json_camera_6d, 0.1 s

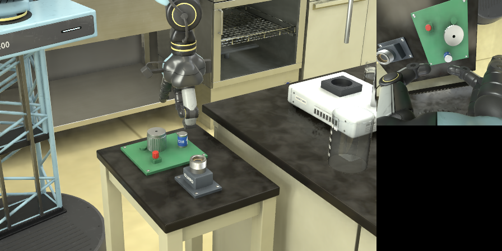R -9 -14 1540, 1 89 45, -23 -43 87, 35, tips 0 -30 158, 30 121 160, 0 28 160, -30 121 160. Camera 763, -1 -89 -45
{"arm": {"position": [-0.009, -0.014, 1.540], "rotation": [-0.974, 0.109, -0.198, -0.226, -0.434, 0.872], "gripper": 0.035, "thumb": [0.000, -0.030, 0.158], "index": [0.030, 0.121, 0.160], "middle": [0.000, 0.028, 0.160], "ring": [-0.030, 0.121, 0.160]}}

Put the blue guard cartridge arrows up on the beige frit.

{"arm": {"position": [-0.013, -0.012, 1.569], "rotation": [-0.970, 0.118, -0.214, -0.245, -0.439, 0.864], "gripper": 0.036, "thumb": [0.000, -0.030, 0.158], "index": [0.030, 0.125, 0.157], "middle": [0.000, 0.028, 0.160], "ring": [-0.030, 0.124, 0.157]}}
